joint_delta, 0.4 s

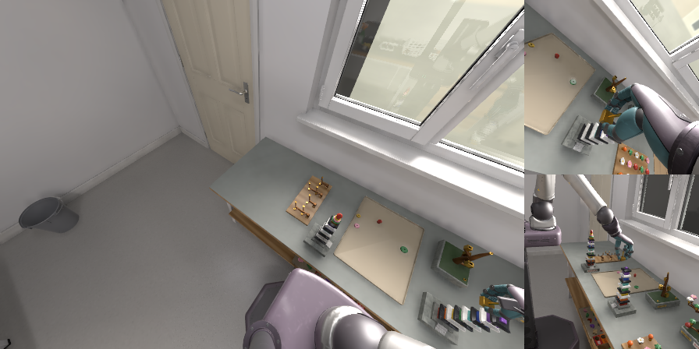R joints 81 37 34 108 31 16 -84, 416 -335 289, 0 -8 -100, 100 -4 0, 21, tips 15 26 124, 24 62 126, 6 63 125, -10 43 56, -22 42 51. Torso joints 775. Base. Camera 0 197 933, 48 37 -80, 61 -79 0

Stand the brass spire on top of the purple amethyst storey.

R496516455408472589504485t502516496i498491497m500494498r500500500l500500500 B500500500
